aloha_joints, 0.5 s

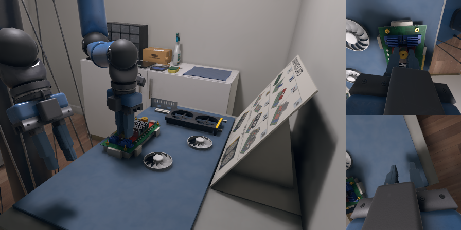R joints 12 -20 127 0 -79 0, 401 -285 969, 46 -10 -88, -21 -98 0, 28. L joints -39 7 94 0 -101 -64, 390 -39 915, 0 0 -100, -97 23 0, 20. Torso joints 802. Base. Camera 738 -577 1253, -32 86 -41, 93 37 6
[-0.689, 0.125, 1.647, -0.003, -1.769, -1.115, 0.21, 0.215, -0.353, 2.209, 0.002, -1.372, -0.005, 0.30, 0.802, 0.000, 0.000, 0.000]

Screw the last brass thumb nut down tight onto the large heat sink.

[-0.689, 0.126, 1.646, -0.003, -1.769, -1.143, 0.37, 0.215, -0.352, 2.209, 0.002, -1.372, -0.005, 0.30, 0.802, 0.000, 0.000, 0.000]
